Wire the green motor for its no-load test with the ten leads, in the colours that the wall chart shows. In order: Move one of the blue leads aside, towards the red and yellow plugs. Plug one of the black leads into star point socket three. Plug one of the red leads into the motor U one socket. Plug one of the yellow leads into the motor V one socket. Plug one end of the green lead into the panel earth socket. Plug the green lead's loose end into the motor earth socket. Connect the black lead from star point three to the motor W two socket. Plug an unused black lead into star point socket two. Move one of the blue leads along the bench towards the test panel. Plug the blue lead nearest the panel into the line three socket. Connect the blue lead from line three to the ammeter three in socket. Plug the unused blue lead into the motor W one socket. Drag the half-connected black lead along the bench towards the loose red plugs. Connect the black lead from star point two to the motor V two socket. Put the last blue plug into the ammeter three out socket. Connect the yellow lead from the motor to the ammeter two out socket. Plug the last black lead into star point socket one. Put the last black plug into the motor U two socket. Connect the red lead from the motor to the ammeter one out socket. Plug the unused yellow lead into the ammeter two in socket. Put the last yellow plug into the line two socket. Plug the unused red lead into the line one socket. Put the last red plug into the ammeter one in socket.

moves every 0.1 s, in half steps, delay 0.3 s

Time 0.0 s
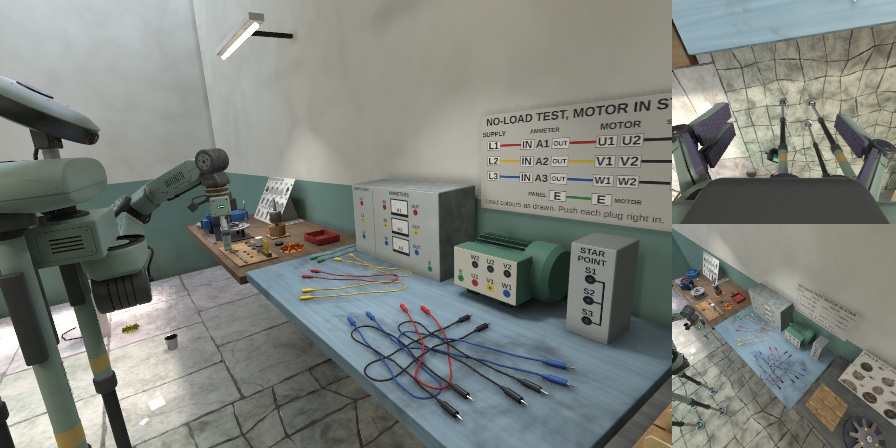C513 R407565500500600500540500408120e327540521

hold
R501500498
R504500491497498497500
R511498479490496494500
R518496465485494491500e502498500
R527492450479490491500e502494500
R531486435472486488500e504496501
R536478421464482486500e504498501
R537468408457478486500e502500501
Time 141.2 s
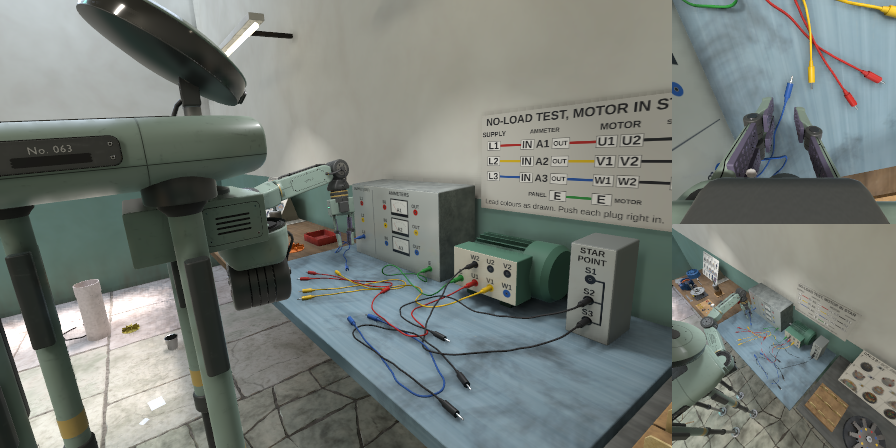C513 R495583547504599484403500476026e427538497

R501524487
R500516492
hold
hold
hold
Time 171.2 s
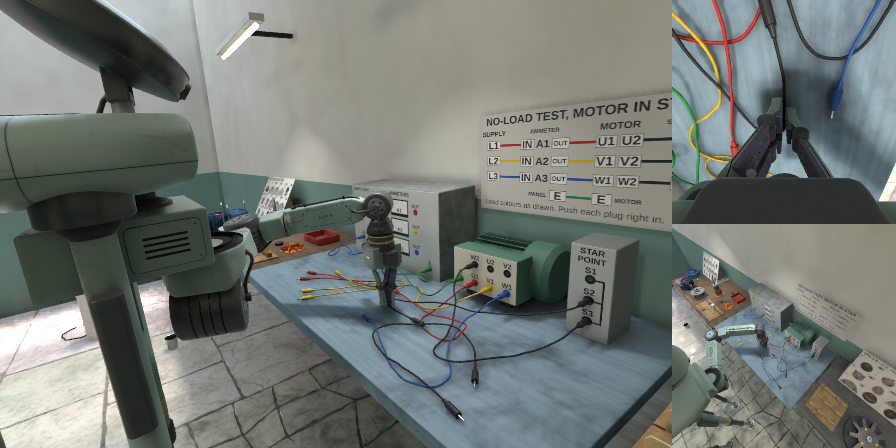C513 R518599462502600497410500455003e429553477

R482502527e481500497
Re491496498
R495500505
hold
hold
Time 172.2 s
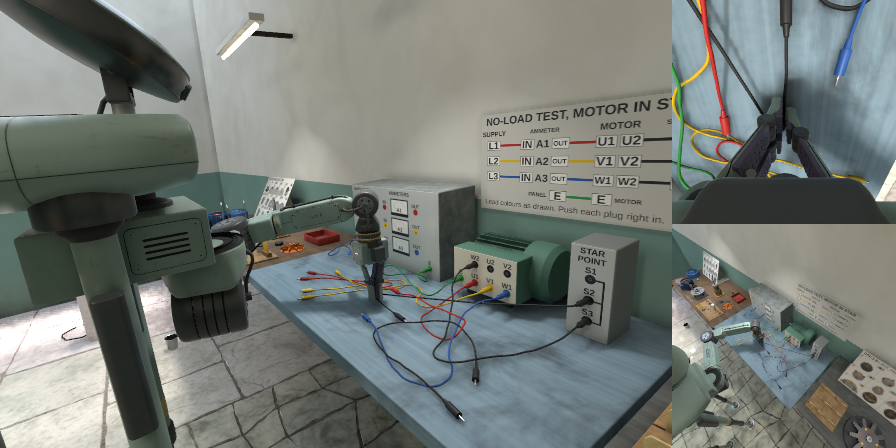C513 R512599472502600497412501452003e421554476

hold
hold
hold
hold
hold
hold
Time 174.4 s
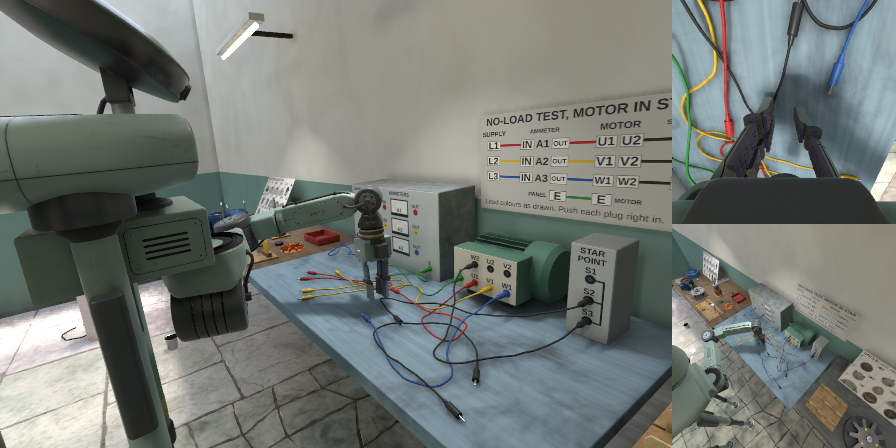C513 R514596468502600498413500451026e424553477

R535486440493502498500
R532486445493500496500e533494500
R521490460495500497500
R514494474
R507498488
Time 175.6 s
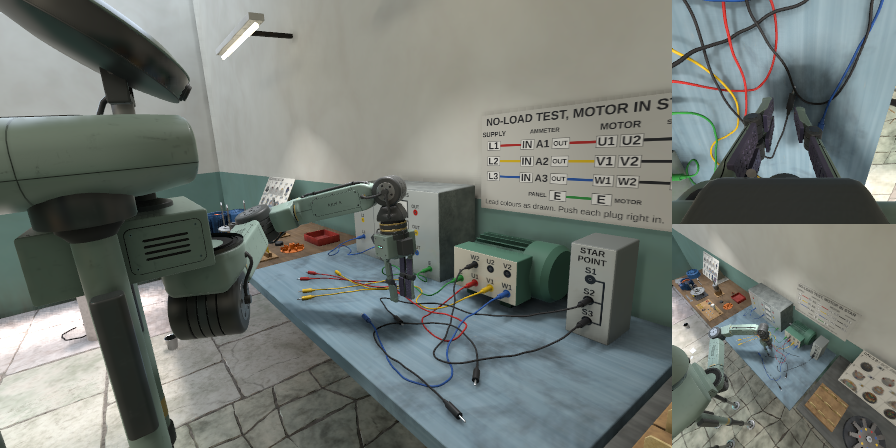C513 R526589447504600492412500452026e438548477

R487542505498526500500
R491536504500518500500e486518501
R494530501502510500500
R496526501500506500500
R498522500
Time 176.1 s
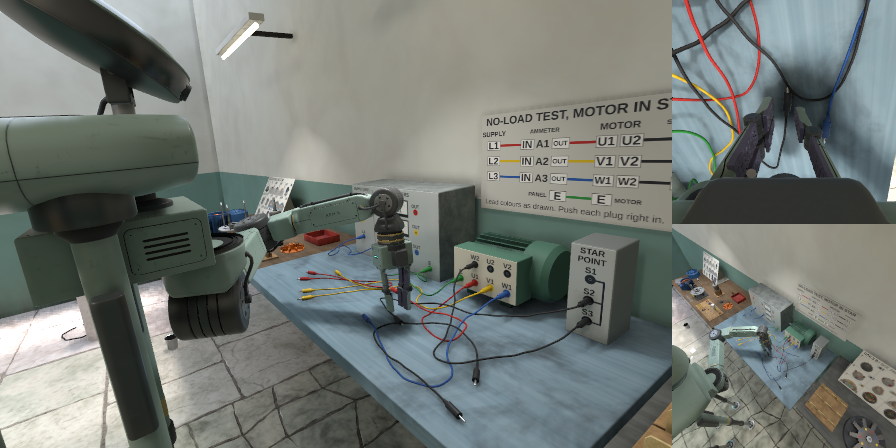C513 R523597448503599490405500468026e436555478

hold
R500504500
hold
R500504500500500500474
hold
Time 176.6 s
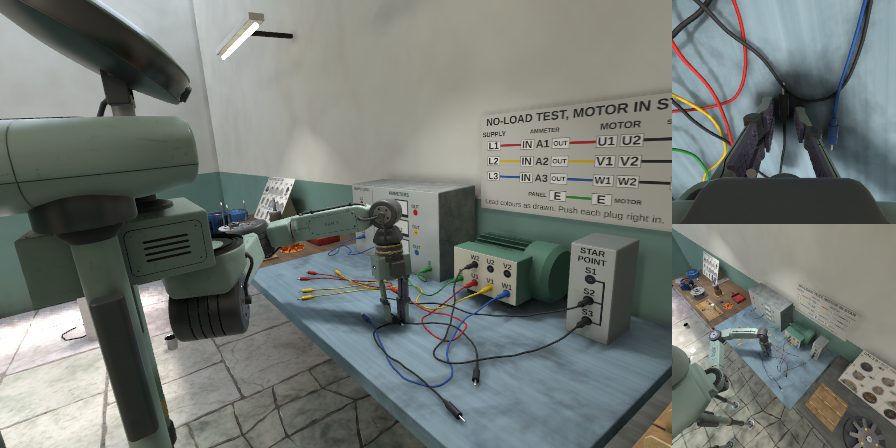C513 R522603448503599490404500473026e435558478

hold
hold
hold
hold
hold
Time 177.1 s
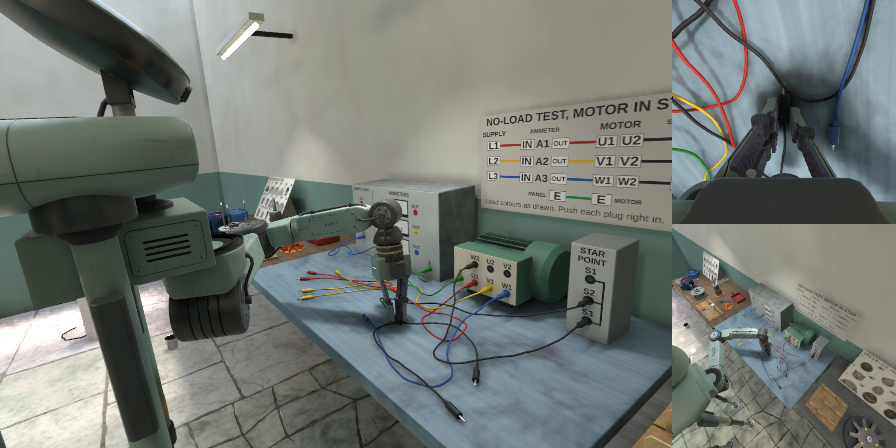C513 R523603448504599490404501474014e435558478

hold
hold
hold
R500490510500494502500
R504474517500488502500
R515454509500480500500
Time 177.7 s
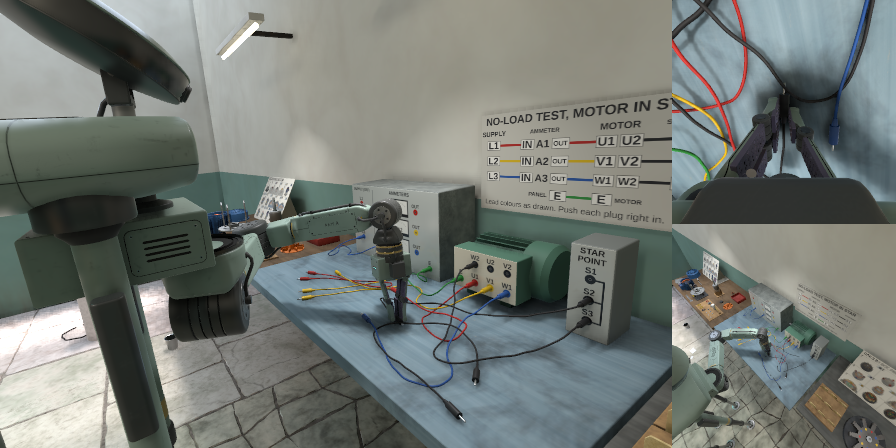C513 R523603448504599490404501474011e434558478

R522446497500474500500
R521454493500478500500e518464498
R513470495500486500500
R507484496
R502496500500498500500
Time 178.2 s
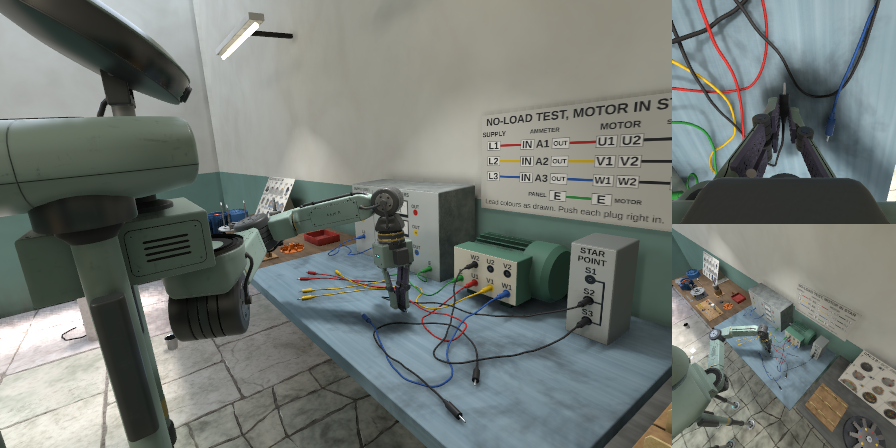C513 R525594450504599491408500460011e437553478

R500500500
hold
R502500500500498500500
R510494498500490500500
R521488493500478500500
R534482488500464500500
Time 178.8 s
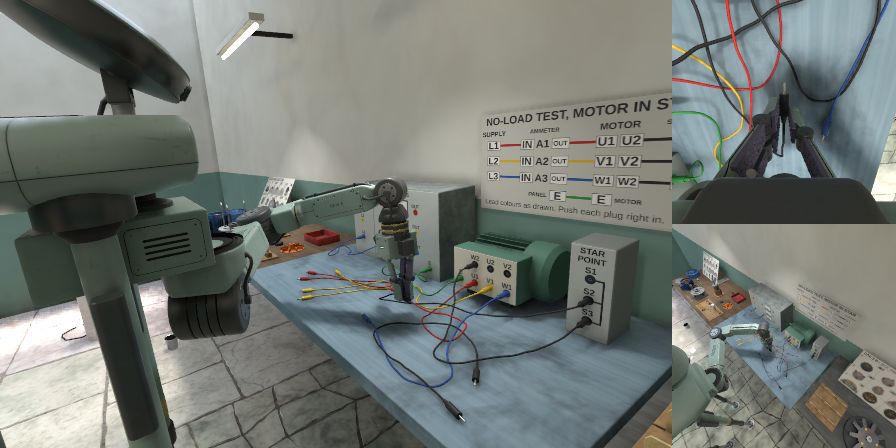C513 R527590449505599491411500454011e439549477

R544476485500452500500
R550472484500446498500e541462490
R553472481500444498500e542458488
R553474481500444498500e546462485
R555474480500442500500e549464482
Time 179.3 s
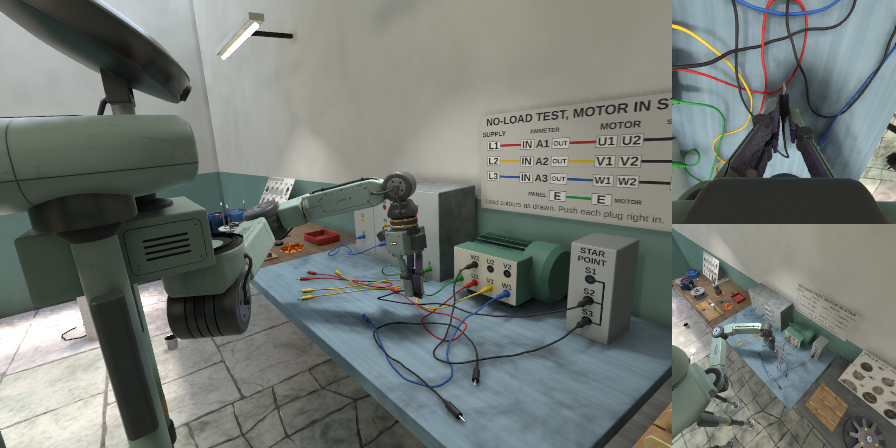C513 R534586447507599492426500433011e445545476

R555474482500442500500e551466479
R553476481500442500500e550466477
R553480481501442498500e548468476
R553480481501444498500e549470474
R553480481500444498500e551474471
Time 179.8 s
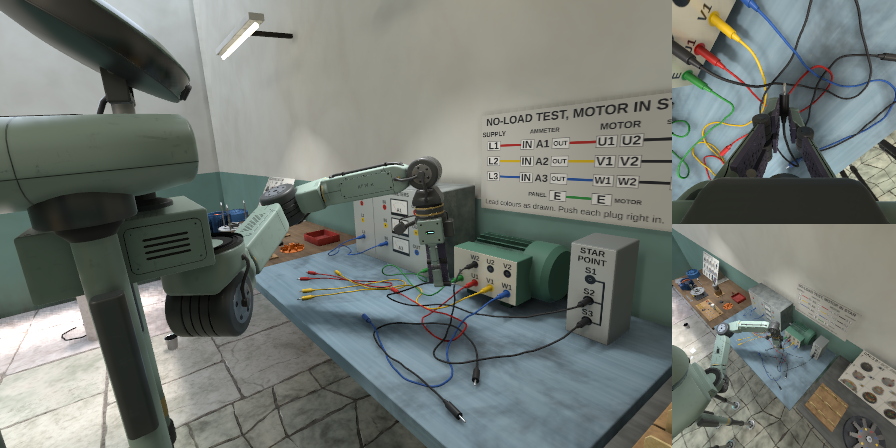C513 R549579442509599497471500404011e459535472

R553480481500444500500
R550482484500448500500e555496472
R546486487500454498500e552508477
R545504497500464498500
R543518506502476500500
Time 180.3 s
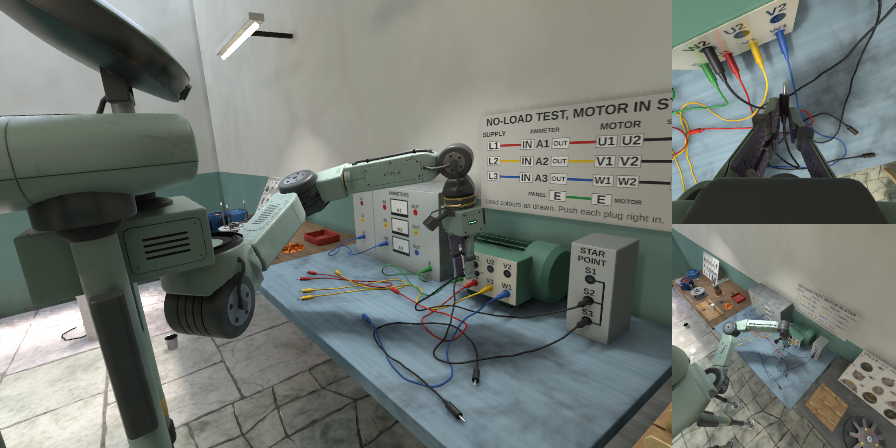C513 R563574436510600502525500403011e473527464

R533524510
R523520511
R512512507500500498500
hold
hold
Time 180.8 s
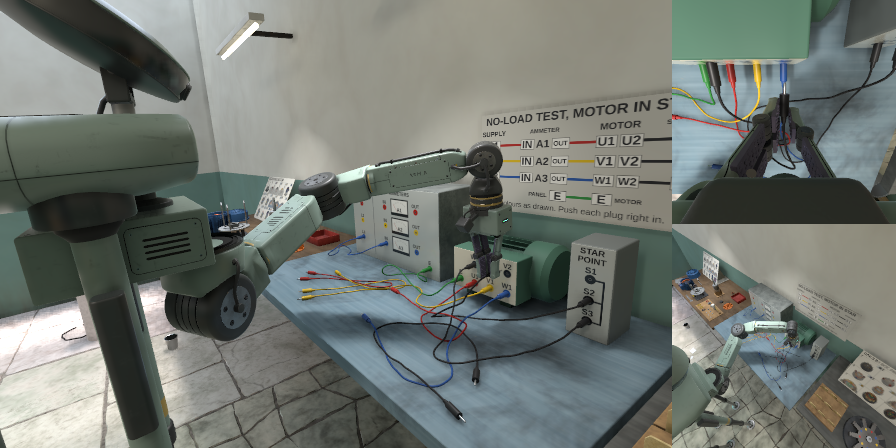C513 R575575436508599505551500414011e484530458

hold
hold
R502506501500498500500
R507510504
R510508506
R510504506
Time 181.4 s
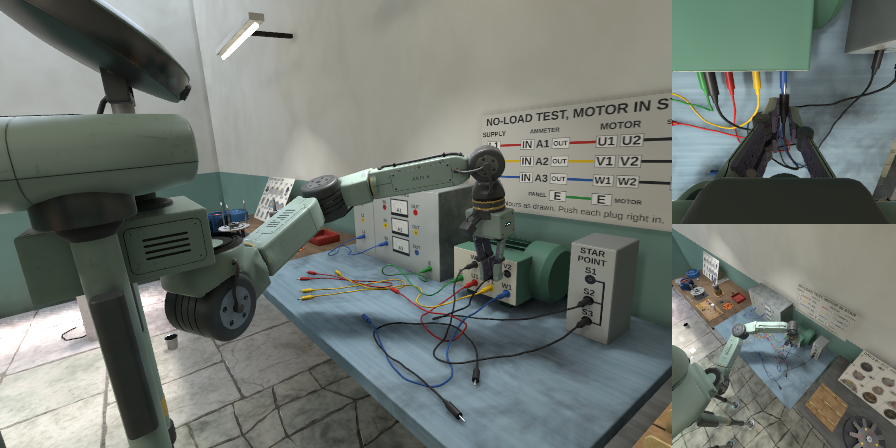C513 R576577437509599505551500414011e485531458

R510500506
R512500507
R515500509
R519500510
R519500510
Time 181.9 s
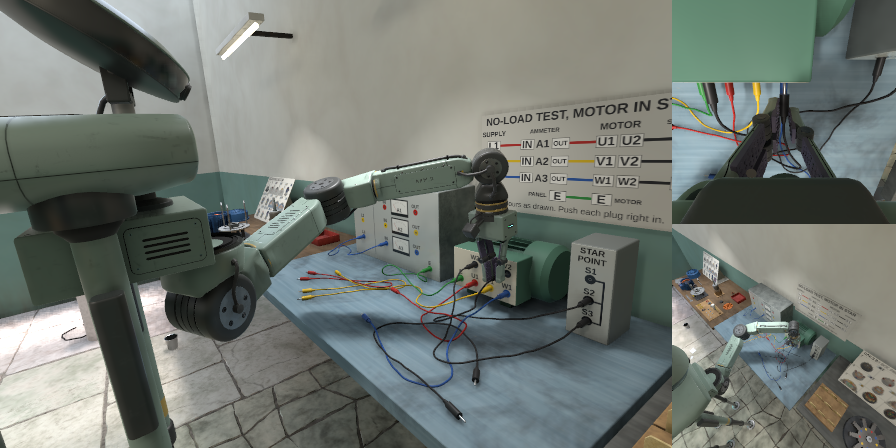C513 R578578438509599505552500415011e487532458

R519500510
Re507494494
R509500504501500498500
hold
hold
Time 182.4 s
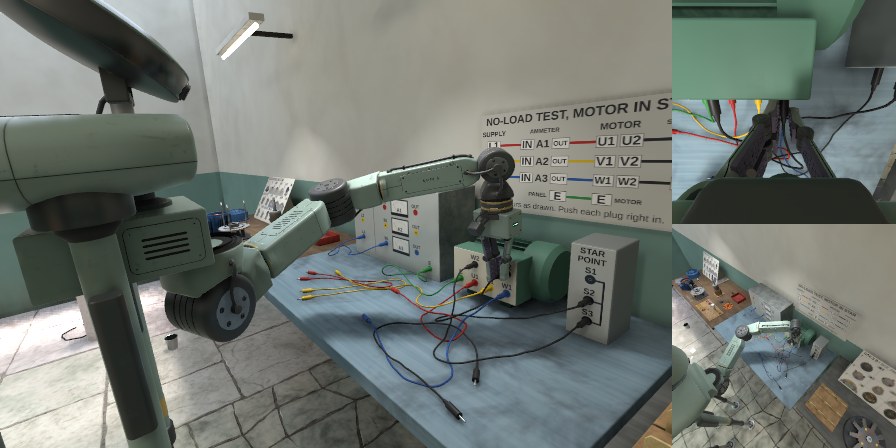C513 R582578441508600505552500415011e490533456

R502500501
R497500497
hold
hold
R497498497498500500515
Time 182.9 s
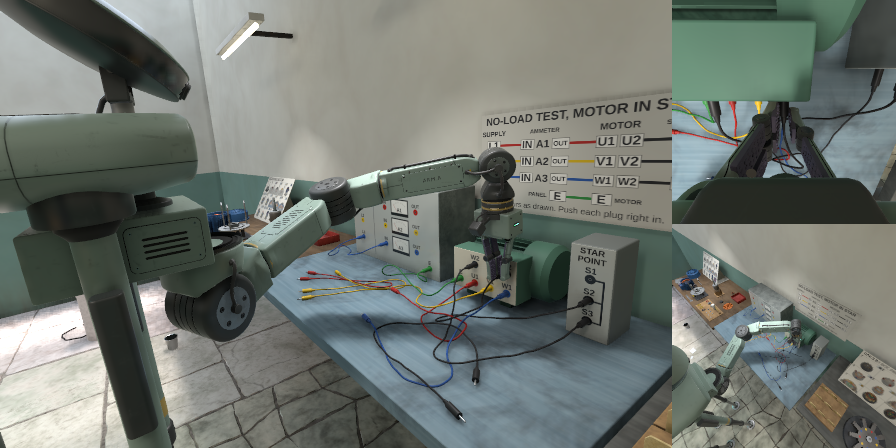C513 R582578441508600505552500415011e490532456

hold
hold
R500500500
hold
hold
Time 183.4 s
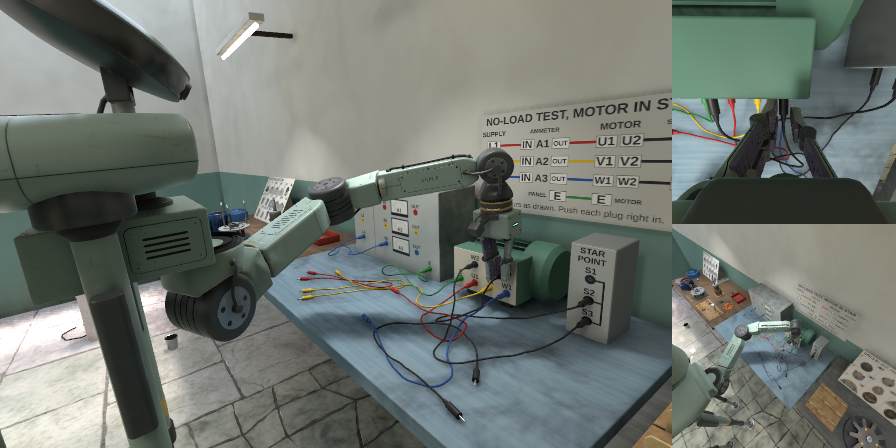C513 R582578440509599505552500415019e489532456

R500498498
R490486494
R479470489
R460460487502494500500
R441462488502484500500e454466515
R423480496500468500500e434470526
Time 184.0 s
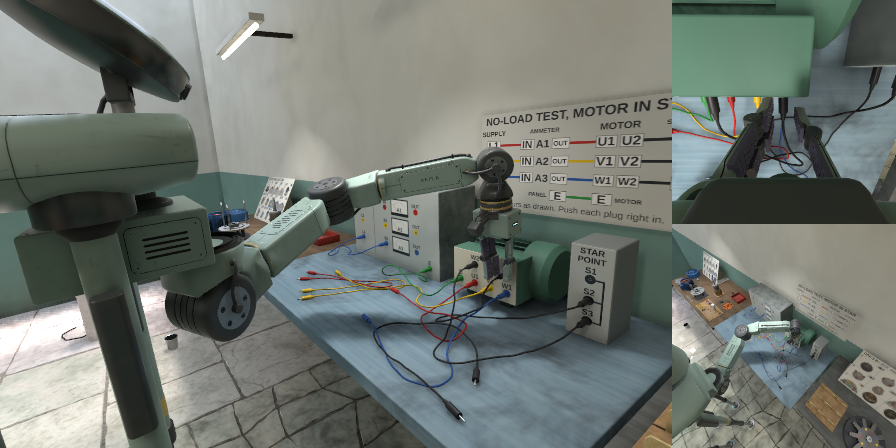C513 R581577440509599505552500415026e489532456

R407502508500454500500e420478534
R400518514500446500500e417498539
R399522515500444500500e419518540
R399522517500444500500
R399522517502444501500
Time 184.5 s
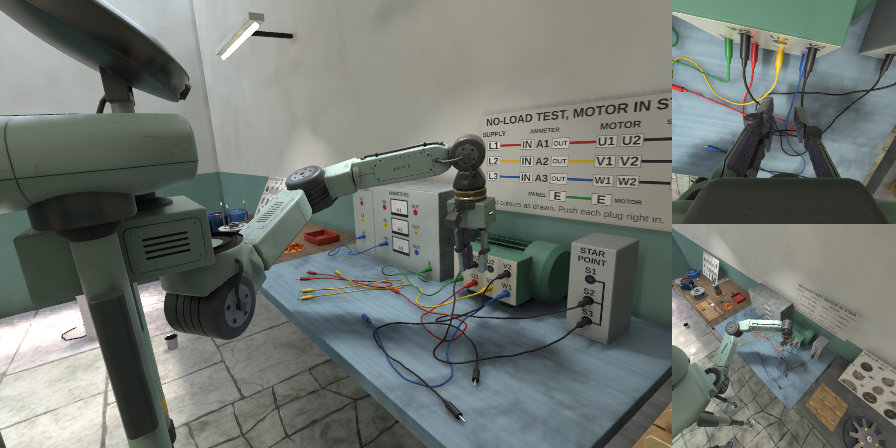C513 R564571438509599508570500428026e474525462

R401522516502444501500
R399524517500442502500e412486509
R401522516500444502500
R399522517502444501500
R407520517502448501500e423516506
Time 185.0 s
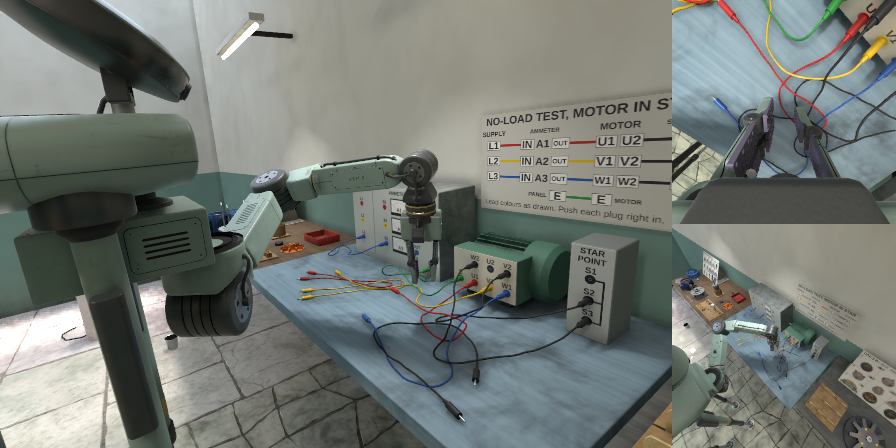C513 R536576442504599514596500473026e451526470

R419520514500454502500e436530507
R436524516500466502500e447522503
R454528515500476502500
R475530514
R489528513
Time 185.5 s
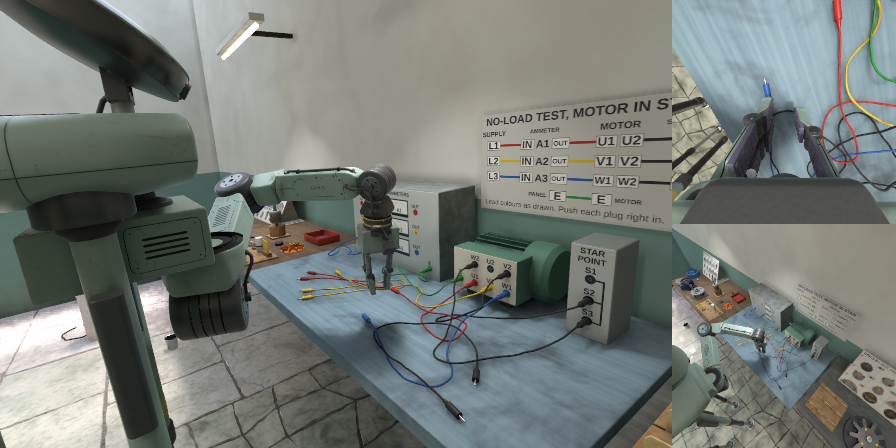C513 R511582447497599516598499521026e429527471

R498516507
R500504502500498500500
hold
hold
R502518493
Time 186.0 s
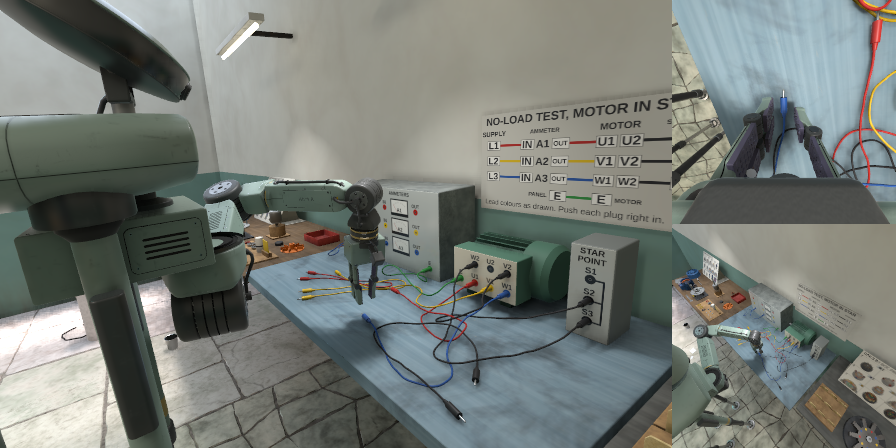C513 R504589450495599516595500531026e423530472

R504534484
R506542482500498500500
R506542484
R505536488500498500500
R502526493
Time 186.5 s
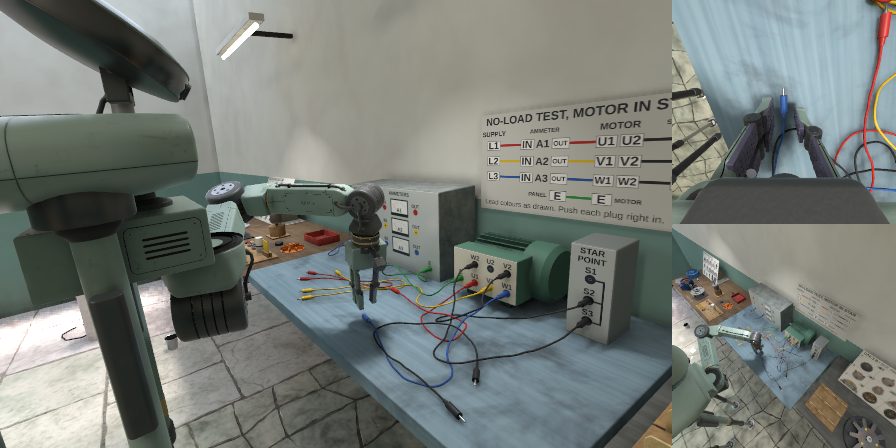C513 R505591449495599515595500532026e424532472

R499522496
R500518498
R500512500
hold
hold
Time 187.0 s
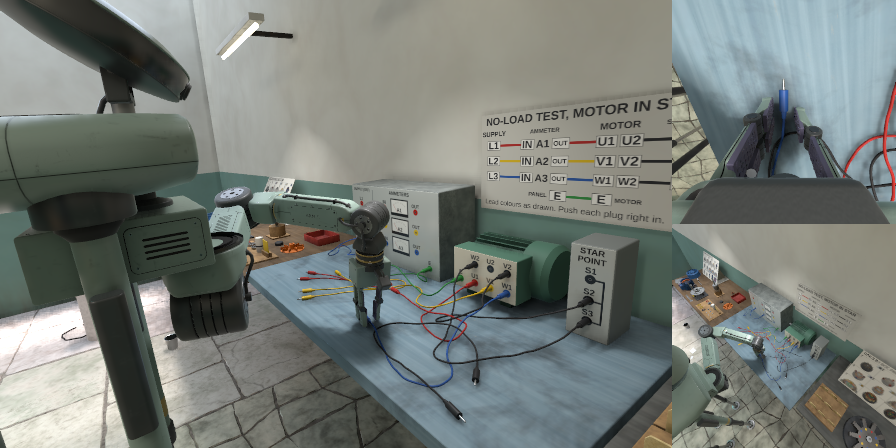C513 R506601446494599516594500534026e428535474

R500504500500500500474
hold
hold
hold
hold
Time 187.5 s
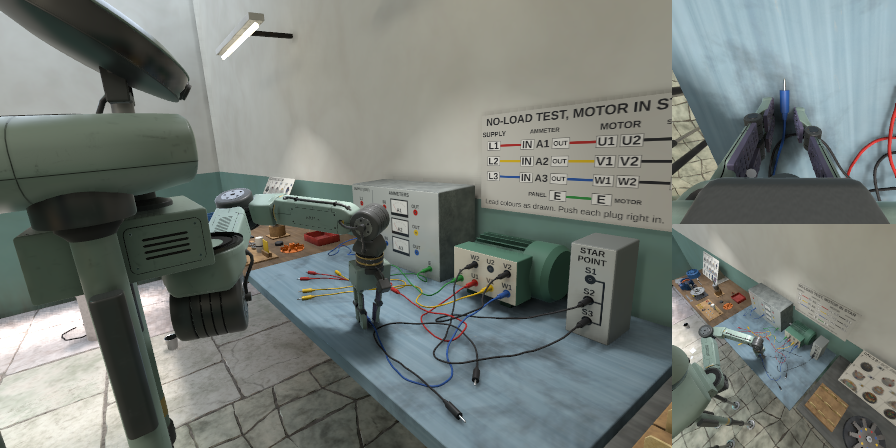C513 R506602446494599515594501533024e428536474

hold
hold
hold
hold
hold
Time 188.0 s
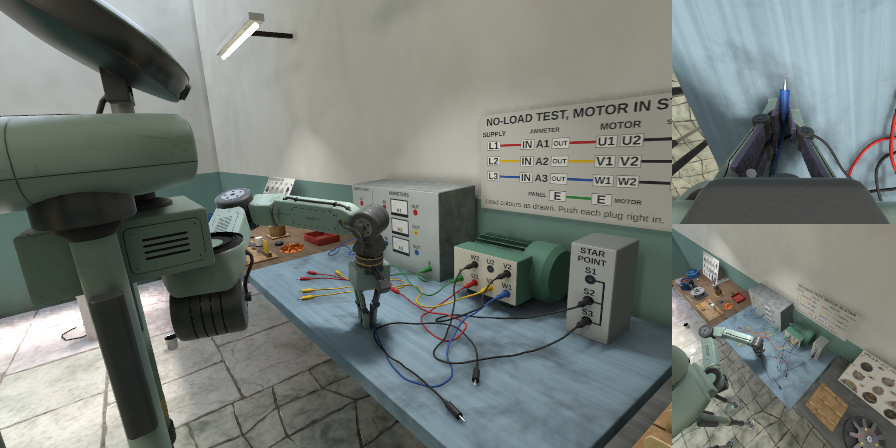C513 R506603445494599515594501533011e428536474

R510486516500508500500e495488497
R516468533500518500500e493488496
R518454541500526500500e491490496
R519450543502528500500
R515460537502522500500
R510474524500516500500
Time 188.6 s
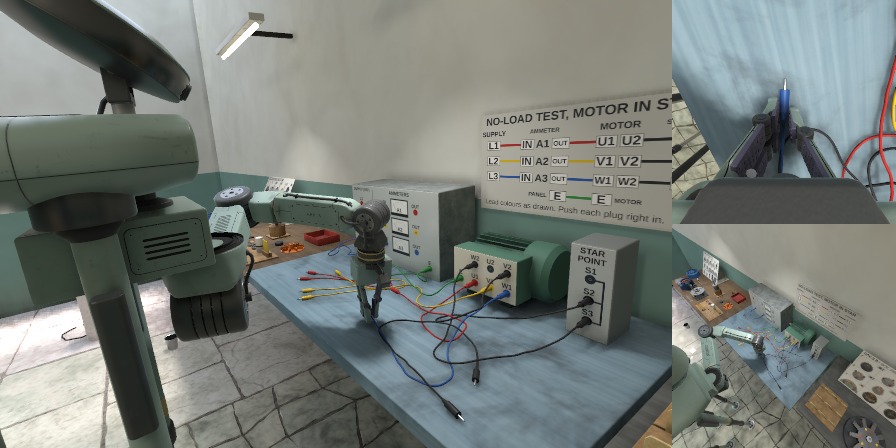C513 R508599449495599515596501527011e427534474

R505488513
hold
hold
hold
R508496515500510500500
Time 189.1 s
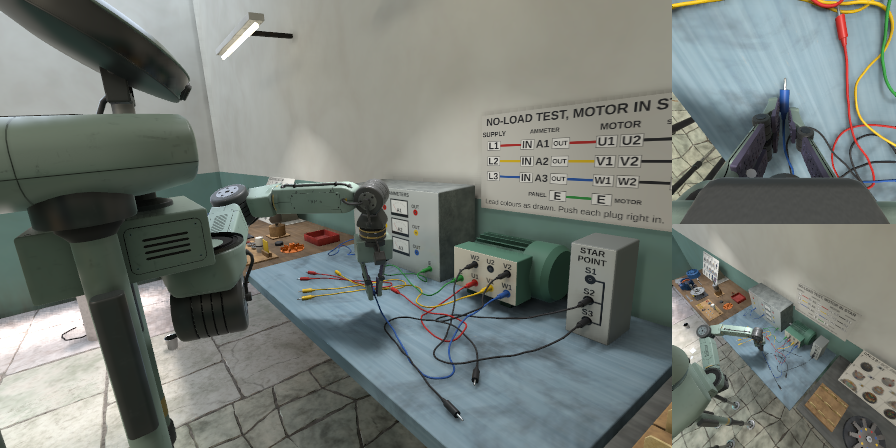C513 R511590457498599516600501509011e426533473

R516492533500522500500
R524488554500534500500
R532484570500544498500
R536482580500550498500e505514505
R537482586502554500500e511508503
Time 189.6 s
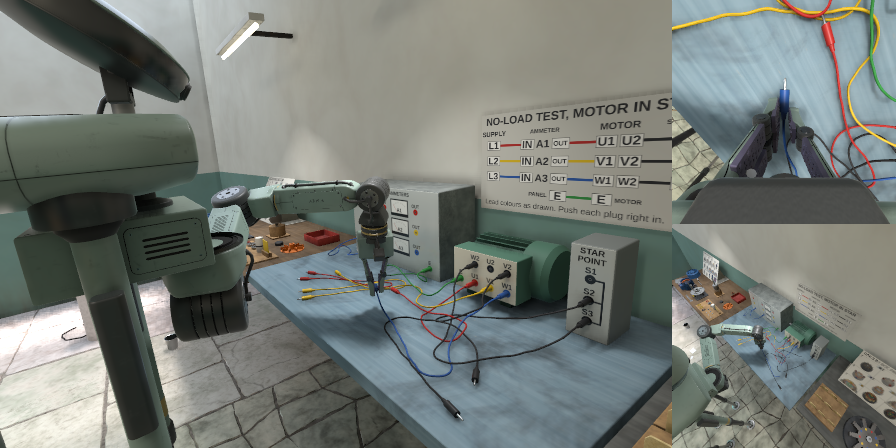C513 R513589462500599516600501498011e426534474

R537480586502554500500
R540480587502556500500
R540480587501556498500
R539482585501554498500e534510504
R536486578504548499500e537502501
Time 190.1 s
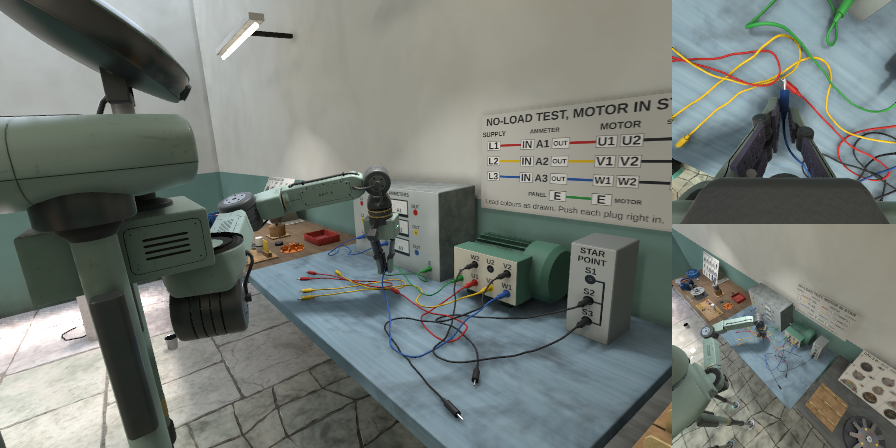C513 R523584484507599513587500451011e429539475

R533492568504540499500e539502501
R533506552502528500500e539508501
R534518537502516500500e539512501
R528524522502508500500e527512500
R520520514
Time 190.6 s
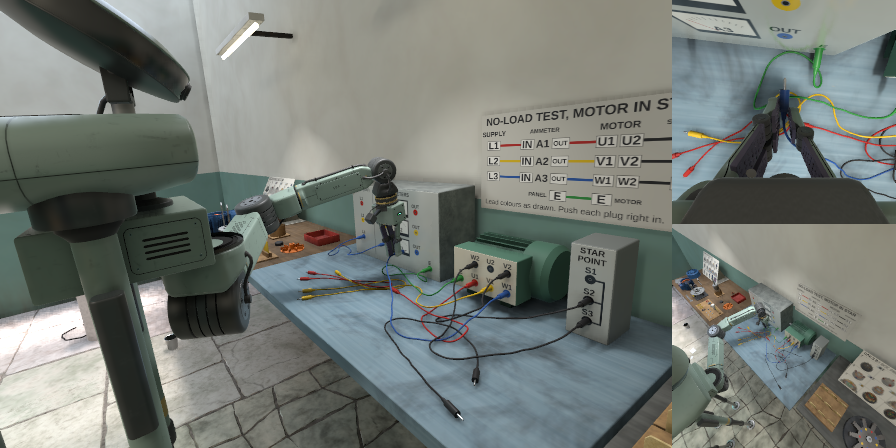C513 R533581505513599509558500419011e439541476

R510510506
hold
R500500500
hold
hold
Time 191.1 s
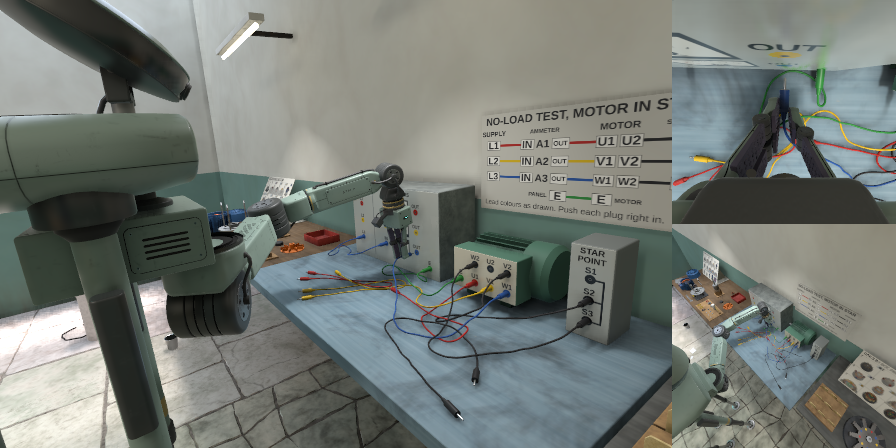C513 R539585510513599509554500416011e447544476

hold
R503500503
R508502506501498498500
R510502506
R510502506
R512500505
R512500507
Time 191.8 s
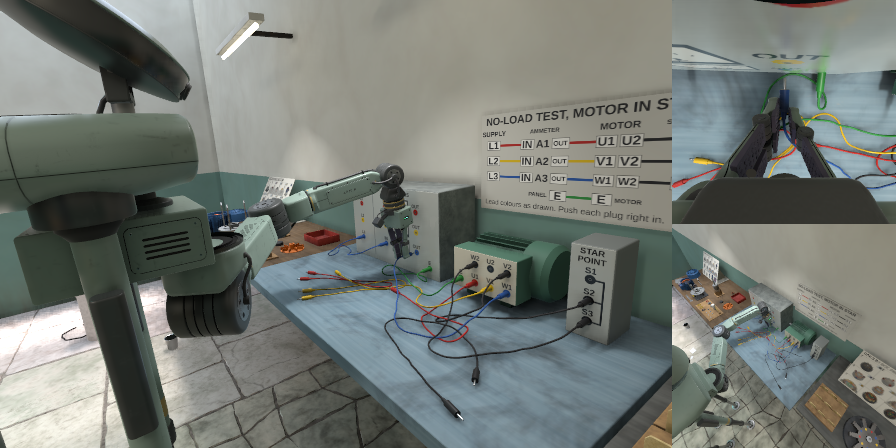C513 R539585511514599509554500416011e447544476

R515500511
R517500510
R517500512
R517500512
hold
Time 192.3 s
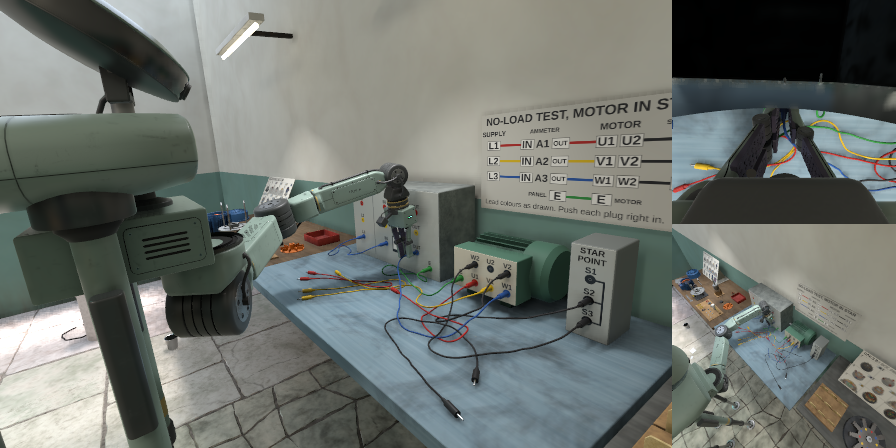C513 R543585513514599509554500416011e451545476

R510500506
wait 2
R502500501
R498500499
R498500499
R498500499
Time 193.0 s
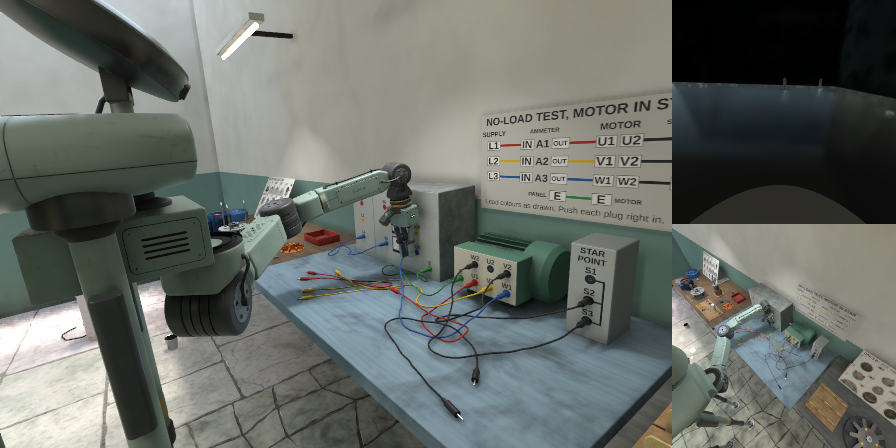C513 R544585513513599508554500416011e455545475

hold
hold
R498500499498502500515
hold
R498498499500500500500
hold
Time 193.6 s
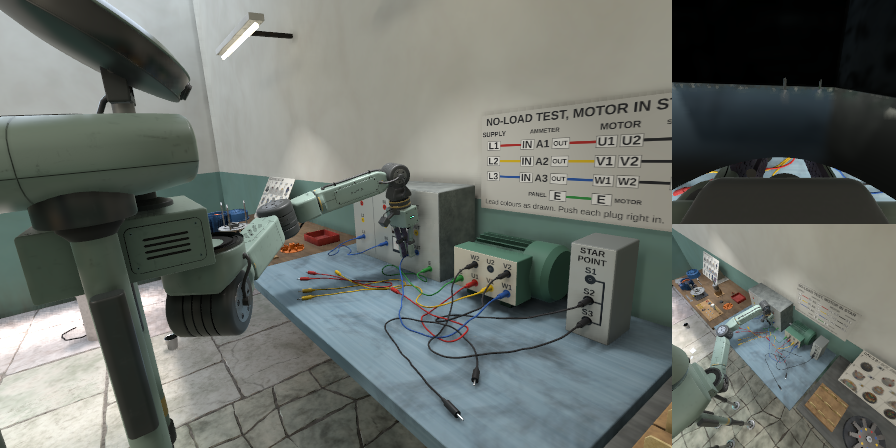C513 R544586513515598510555500416011e453545475

R500500500
hold
R495492497
R485476491e485482499
R468462487500494500500
R452456487500486500500
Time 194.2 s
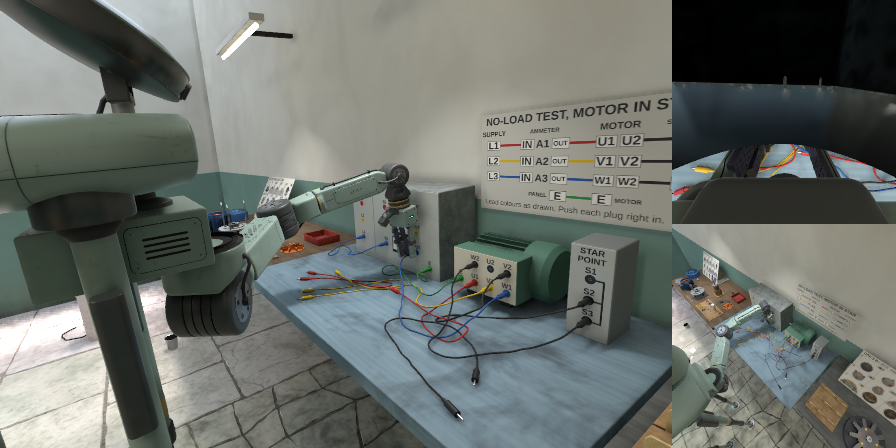C513 R544585513515598509554500416026e452545475

R442466498500472500500
R435488512498458500500
R431506523498448500500e451488500
R431510527498444500500
R432510525499446502500
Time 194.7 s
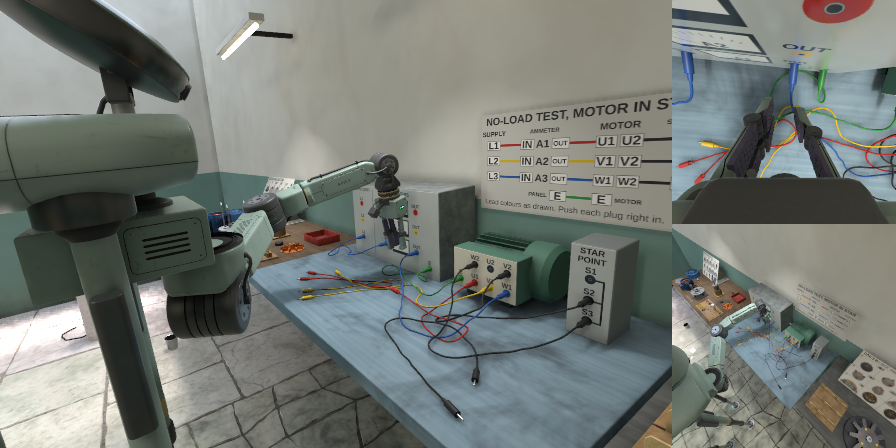C513 R534577511514598511563500423026e443540476

R432512525499446502500
R431512527500444500500
R429512528500444500500e457496494
R432510525500446500500e461494493
R432510527500444500500e466496494
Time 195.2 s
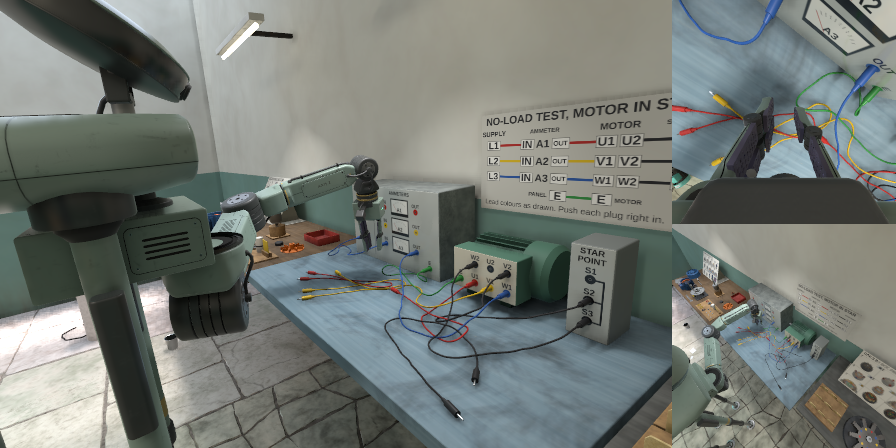C513 R517579517507599515591500458026e430539475

R436510526498448500500e472498495
R440510523498452500500e474500494
R449514521500460502500e478502495
R464522521500472502500
R478526518500484500500
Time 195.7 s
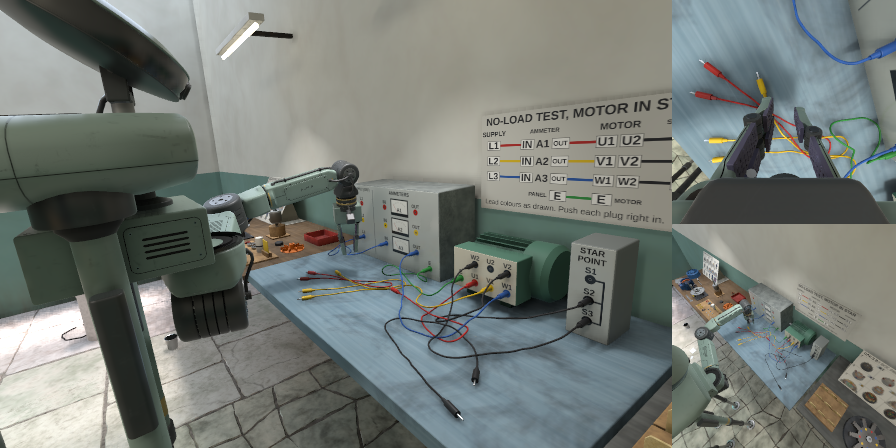C513 R497582525498599516599499514026e419539474

R487528515
R494520510
hold
hold
hold
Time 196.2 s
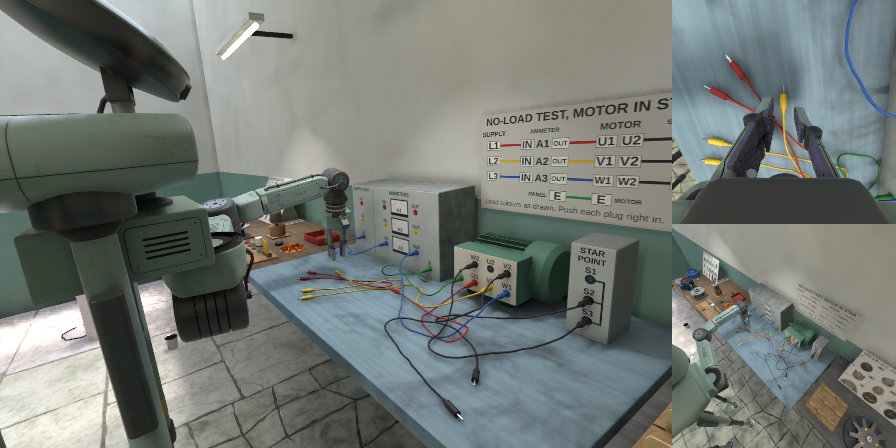C513 R488588530494599515593500537026e415541473

R497518505500498500495
R496538507
R496548509
R496542509e499514502
R497536505500498500500
